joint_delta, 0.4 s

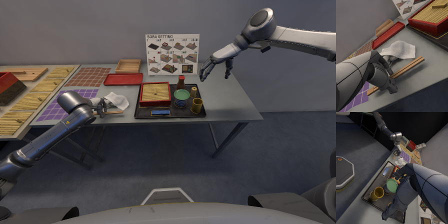R joints 83 74 -82 84 -44 69 107, 607 -255 1066, 1 0 -100, 0 100 0, 104, tips 9 -10 133, 25 113 135, 6 113 135, -11 113 132. L joints 17 56 -27 122 30 -76 51, 589 351 852, 0 0 -100, -100 -5 0, 2, tips 18 -38 122, 19 -65 124, 7 -48 69, -11 -46 62. Torso joints 699. Base. Head -3 50. Camera 132 -4 1393, 64 -3 -77, -5 -100 0

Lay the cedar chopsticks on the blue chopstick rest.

Rt500500501i500500501m500500500r500500500 L524470469550461442531498t500496499i501505498m500500500r500500500 B500500500 E500500
